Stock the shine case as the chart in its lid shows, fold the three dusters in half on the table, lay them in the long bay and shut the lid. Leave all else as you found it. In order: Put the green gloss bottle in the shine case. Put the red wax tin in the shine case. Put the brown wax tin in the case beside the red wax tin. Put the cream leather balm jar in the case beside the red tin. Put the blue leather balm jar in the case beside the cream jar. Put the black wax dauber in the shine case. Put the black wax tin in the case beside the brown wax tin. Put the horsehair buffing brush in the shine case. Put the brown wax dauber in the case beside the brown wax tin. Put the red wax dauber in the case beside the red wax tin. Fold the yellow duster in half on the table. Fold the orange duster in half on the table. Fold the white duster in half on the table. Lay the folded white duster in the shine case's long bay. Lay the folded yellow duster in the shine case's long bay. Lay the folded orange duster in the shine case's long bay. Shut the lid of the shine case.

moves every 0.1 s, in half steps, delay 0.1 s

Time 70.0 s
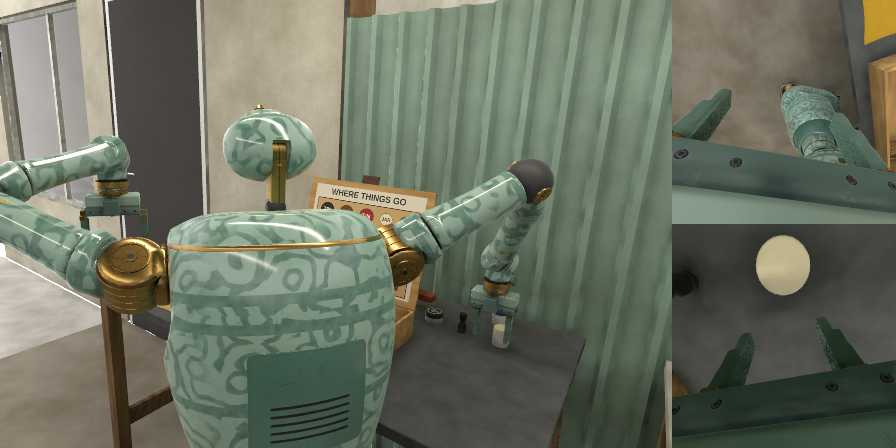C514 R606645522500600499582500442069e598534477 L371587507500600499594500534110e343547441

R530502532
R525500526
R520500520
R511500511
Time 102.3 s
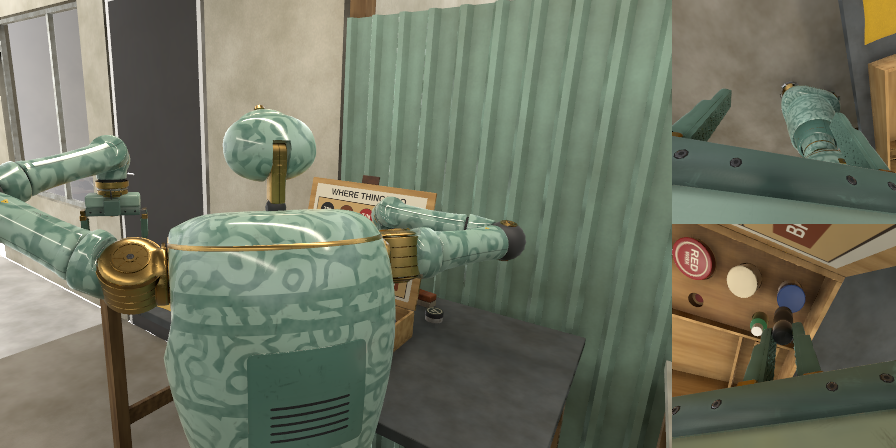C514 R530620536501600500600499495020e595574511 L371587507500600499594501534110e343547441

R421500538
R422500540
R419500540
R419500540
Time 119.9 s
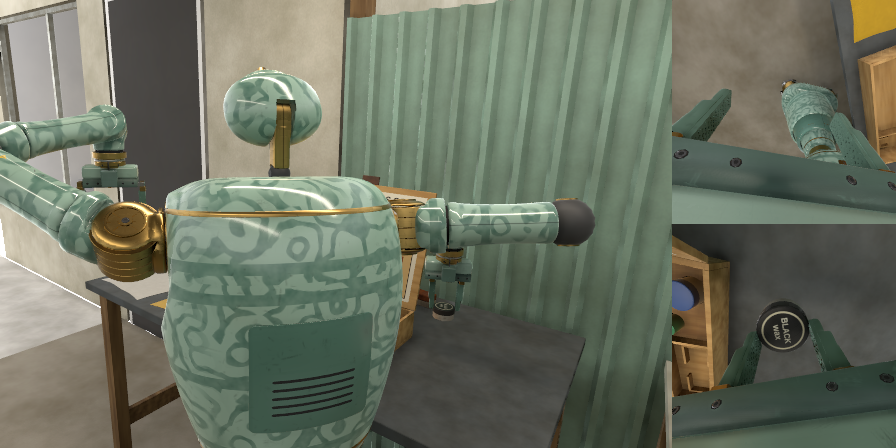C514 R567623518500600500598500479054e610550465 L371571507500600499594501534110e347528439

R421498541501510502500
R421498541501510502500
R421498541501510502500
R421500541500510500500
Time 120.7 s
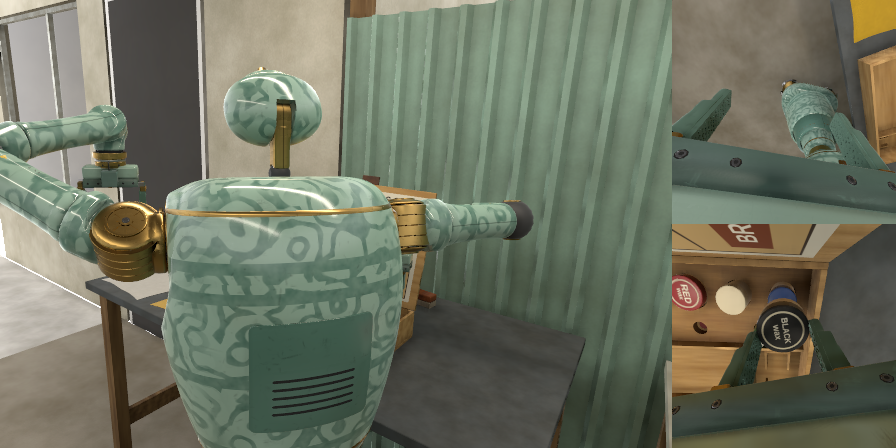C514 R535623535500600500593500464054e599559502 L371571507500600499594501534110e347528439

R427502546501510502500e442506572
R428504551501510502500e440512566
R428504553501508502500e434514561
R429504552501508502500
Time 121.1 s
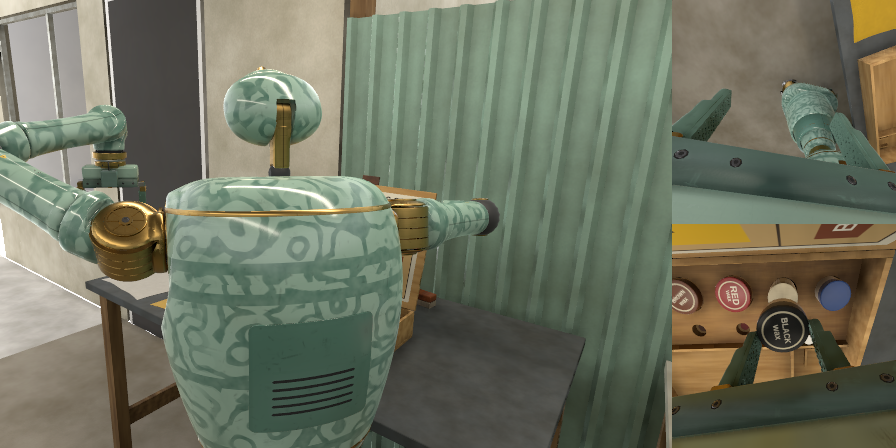C514 R517623546500600500590500457054e583562522 L371571507500600499594501534110e347528439

R430504554501508502500
R432504555503508500500
R432506555503508500500
R430506554501508502500
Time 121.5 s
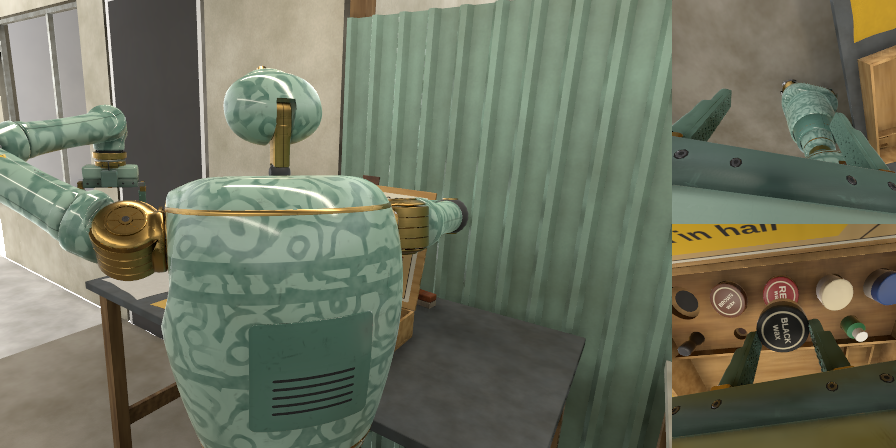C514 R503625556500600500588500452054e571564530 L371571507500600499594501534110e347528439

R430504554501508502500
R430504554501508502500
R433506554501508502500
R435508553503508500500
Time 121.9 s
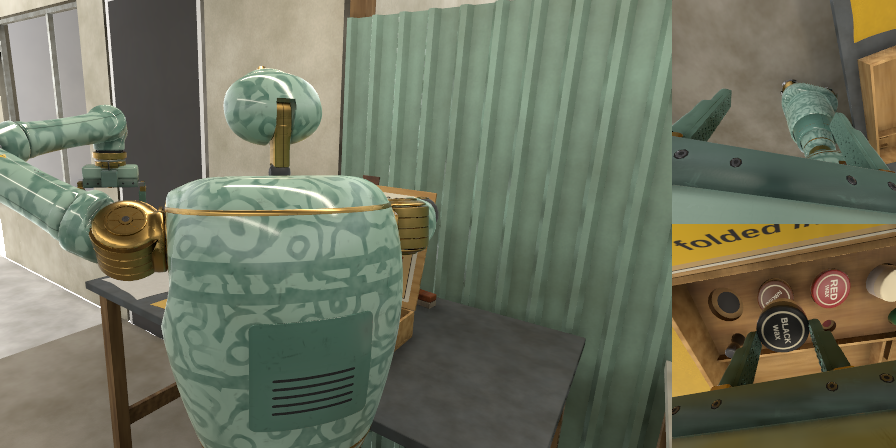C514 R488626568500600500584500447054e554565537 L371571507500600499594501534110e347528439

R438510550503508500500
R452524542503506500500
R469538532
R486548521
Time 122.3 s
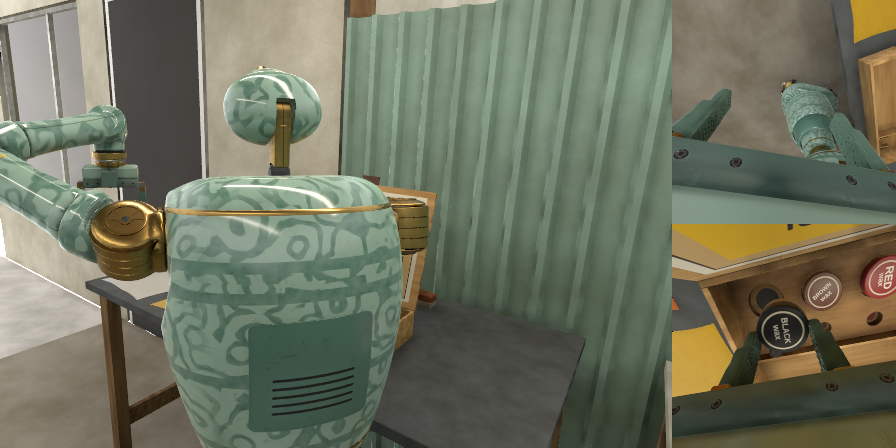C514 R475629578500600500581500442054e536567540 L371571507500600499594501534110e347528439

R495548514501500502500
R502542509
R503530508
R501516504
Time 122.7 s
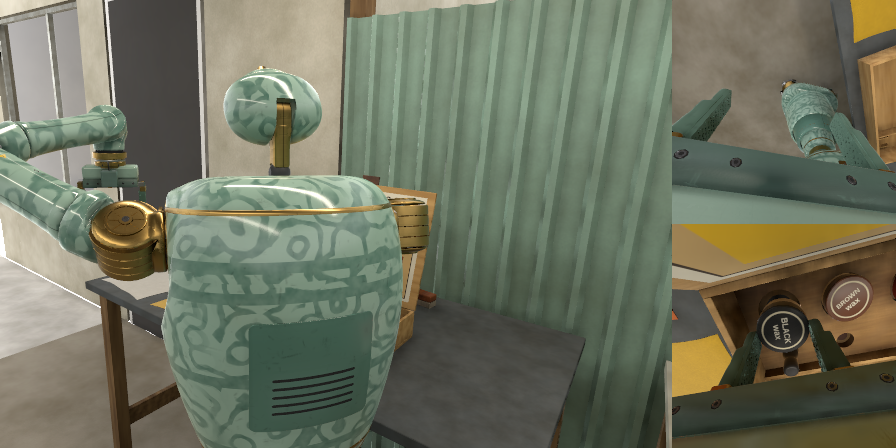C514 R472640582500600500581500441054e530574539 L371571507500600499594501534110e347528439

hold
hold
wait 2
R502500499
R500504500
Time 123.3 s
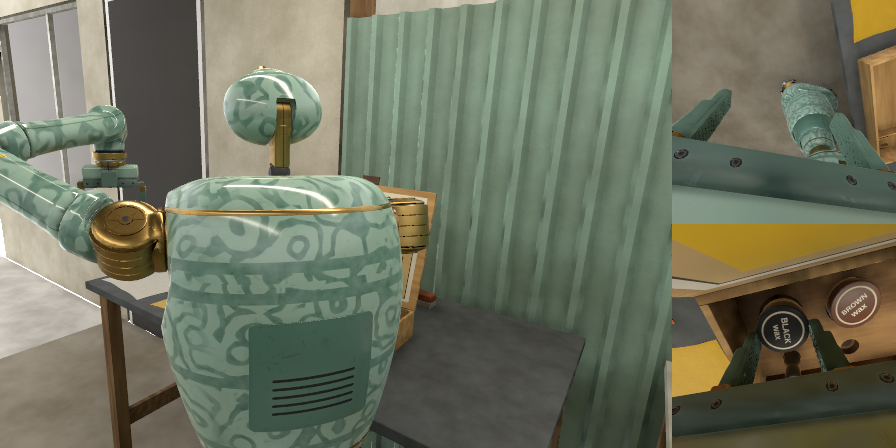C514 R472641582500600501581501442054e530574539 L371571507500600499594501534110e347528439

R498508501
R497508500
R499506498
R500506500
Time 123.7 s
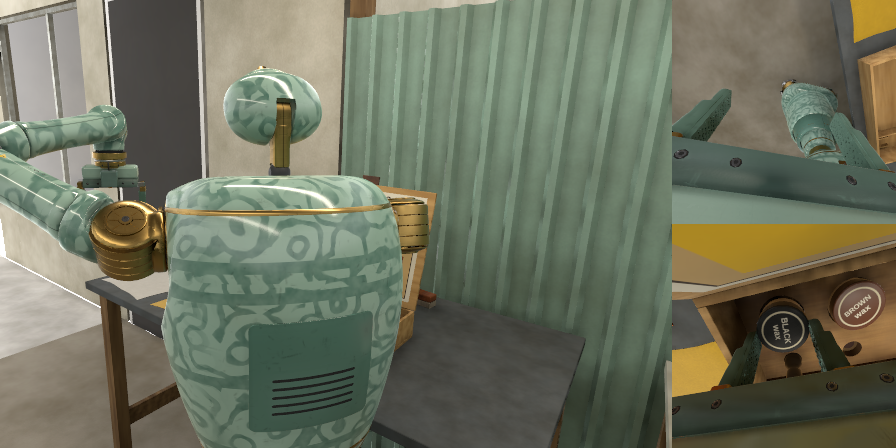C514 R472643583500600500581500441054e529575538 L371571507500600499594501534110e347528439

R500506500
R500506500
R502506499
R502504499
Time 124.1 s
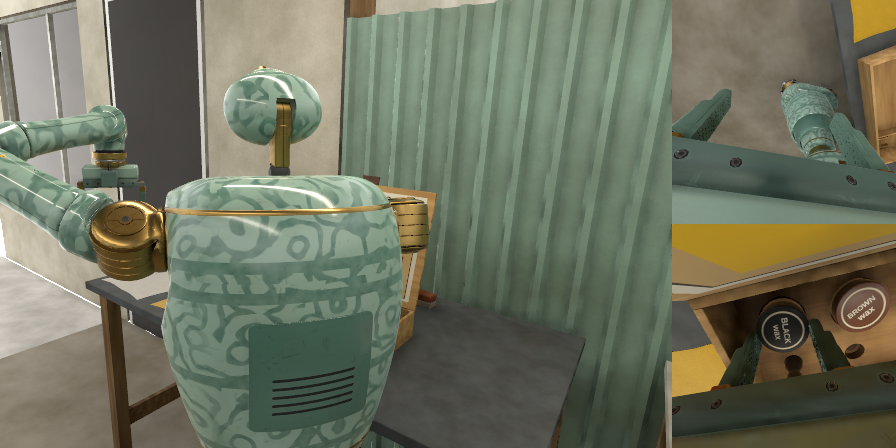C514 R472644583500600500581500442054e528576538 L371571507500600499594501534110e347528439

R500504500
R500506500
R499508498
R500506497
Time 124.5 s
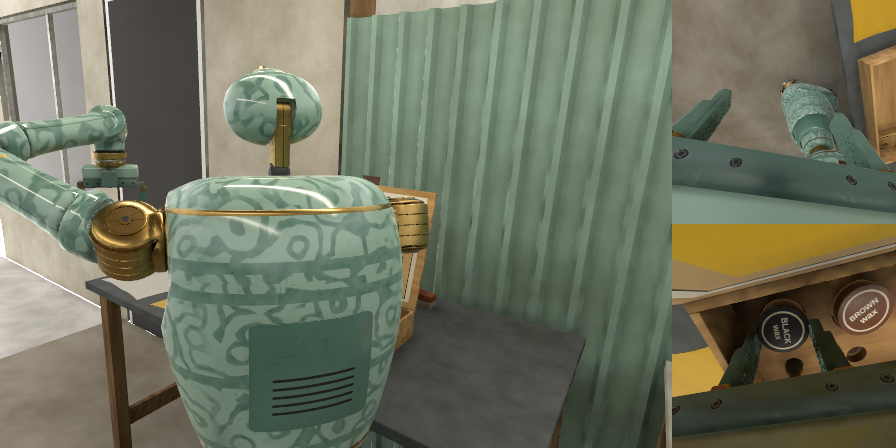C514 R472646583500600500581501441054e528577538 L371571507500600499594501534110e347528439

R502506499
R502506499
R499506498
R500498500
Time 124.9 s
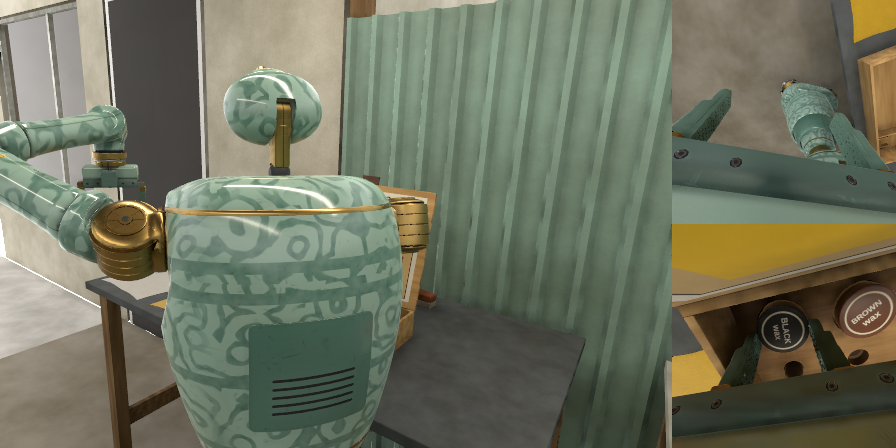C514 R472647583500600501581500441054e528577538 L371571507500600499594501534110e347528439

hold
hold
hold
hold
hold
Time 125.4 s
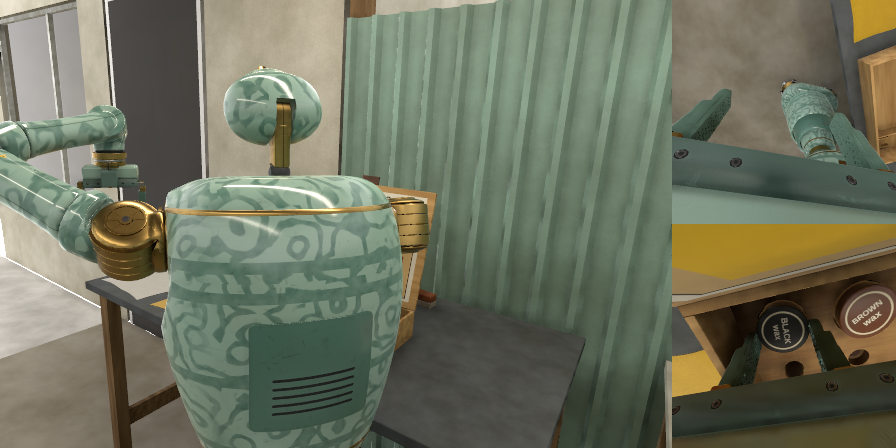C514 R472647583500600500581501441054e528577538 L371571507500600499594501534110e347528439

R500500497500500500510
R500498497500500500508
hold
R500498500
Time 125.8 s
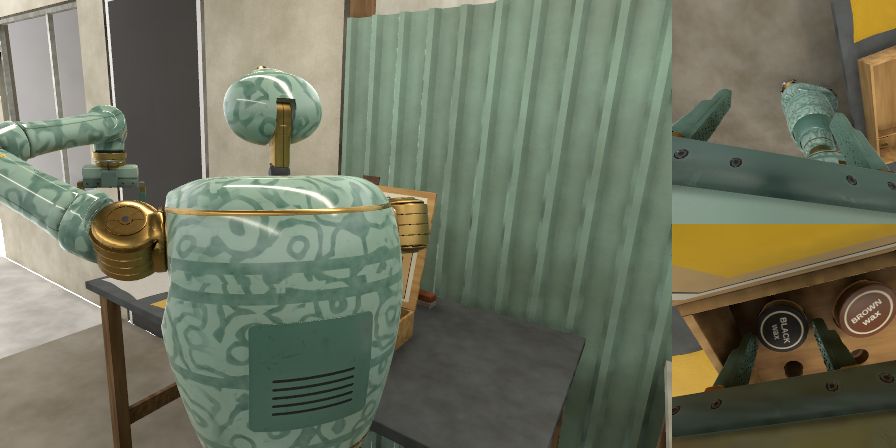C514 R472647583500600500581501441062e528577538 L371571507500600499594501534110e347528439

hold
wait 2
R502486499
R500472500
R500458500
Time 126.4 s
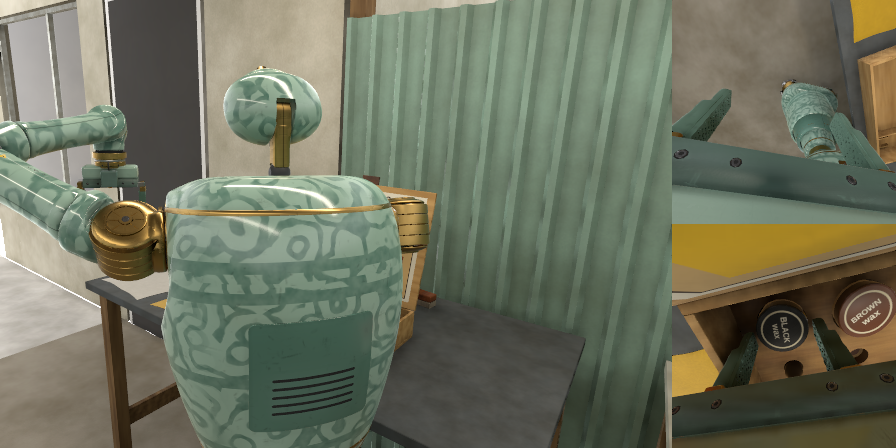C514 R472646583500600500581500441062e528577538 L371571507500600499594501534110e347528439

R502450499
R504440495
R510438490499500498500
R524446479499498498500
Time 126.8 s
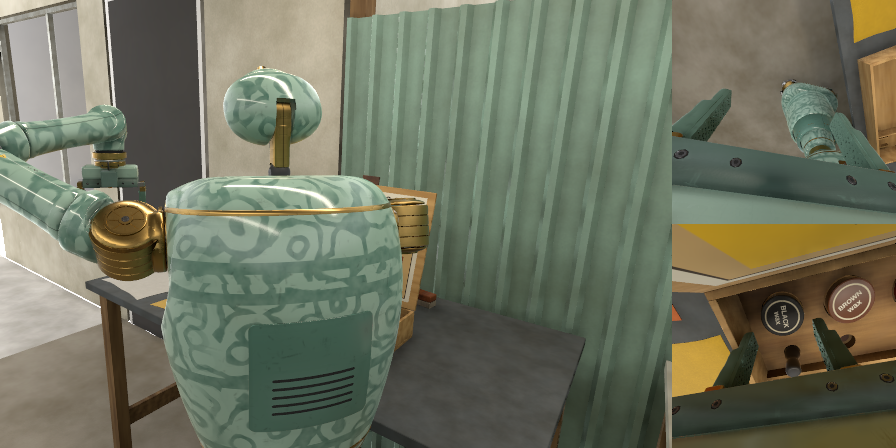C514 R472636582500600501581501442062e531572539 L371571507500600499594501534110e347528439

R538458468499496498500
R556476454499494498500
R566490444498492501500
R572498439498490501500
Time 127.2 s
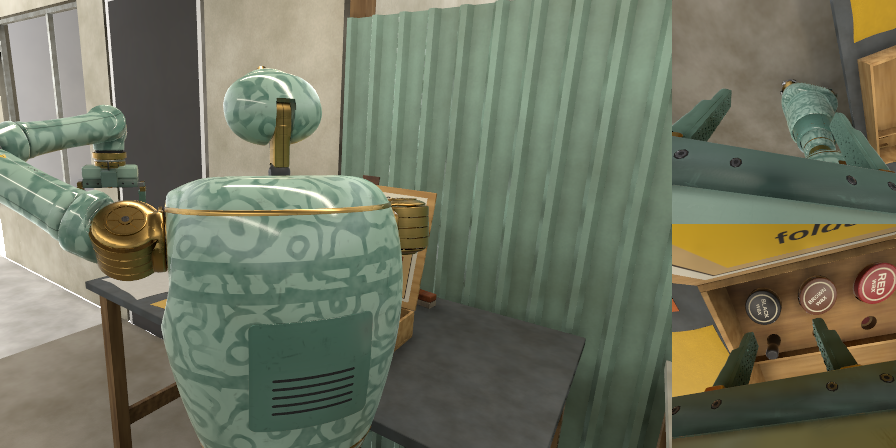C514 R480627576501600501583500444062e543567539 L371571507500600499594500534110e347528439

R572498439499490498500
R571498438499492498500
R571500438497492500500
R574500438497490500500
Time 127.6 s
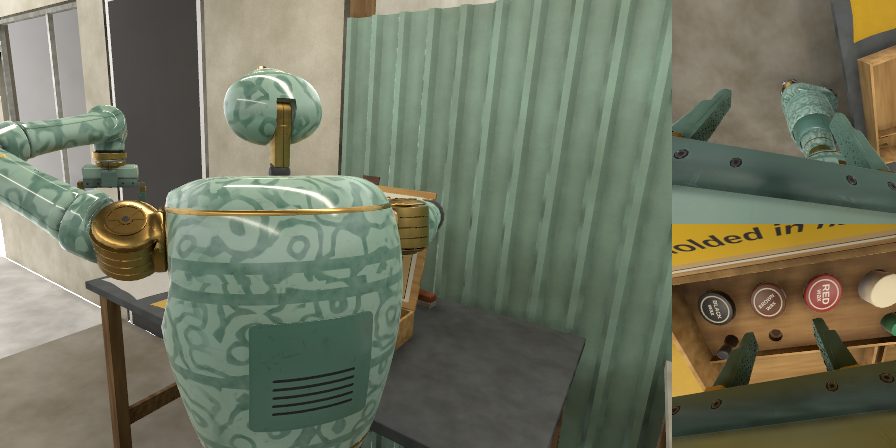C514 R495626563500600501586501450062e562566534 L371571507500600499594500534110e347528439

R572498439497490500500
R571498438499490498500
R574500438499490498500
R576500441499490498500
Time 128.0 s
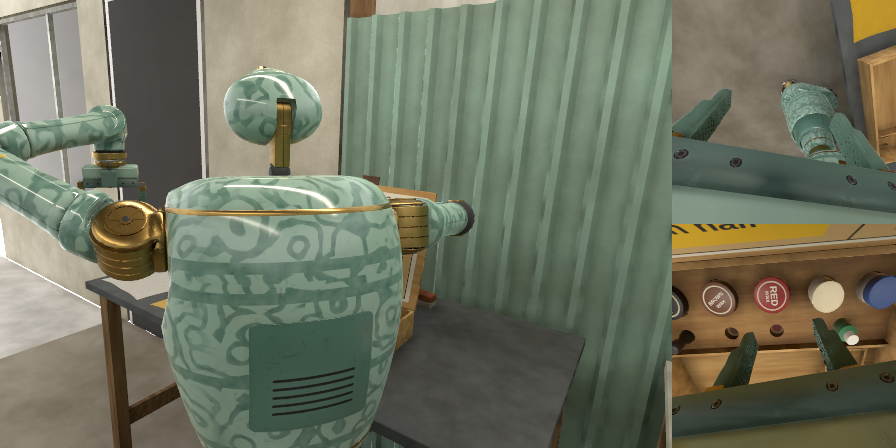C514 R510625551500600501590501456062e578564525 L371571507500600499594500534110e347528439

R576500444497490500500
R578500447497490500500
R581500450499488498500
R583500454499488498500
